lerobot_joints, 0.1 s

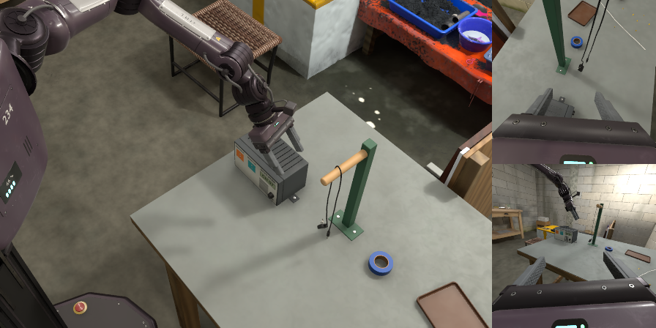R joints 20 64 -76 83 13 58 -147, 401 -197 198, 30 95 -7, 94 -28 20, 110. L joints 65 67 -90 86 -31 0 -104, 590 344 221, 51 -27 -82, -47 -88 0, 80. Torso joints 931. Base. Camera 597 -515 1308, -8 60 -79, 99 13 0
{"right_j1.pos": 20.2, "right_j2.pos": 63.8, "right_j3.pos": -76.4, "right_j4.pos": 82.6, "right_j5.pos": 13.0, "right_j6.pos": 58.3, "right_j7.pos": -147.4, "right_grip.pos": 100, "left_j1.pos": 64.5, "left_j2.pos": 66.9, "left_j3.pos": -90.1, "left_j4.pos": 85.6, "left_j5.pos": -30.9, "left_j6.pos": -0.1, "left_j7.pos": -103.6, "left_grip.pos": 73, "t1.pos": 930.9, "forward.pos": 0.0, "left.pos": 0.0, "turn_left.pos": 0.0}

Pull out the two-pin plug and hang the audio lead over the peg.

{"done": true}
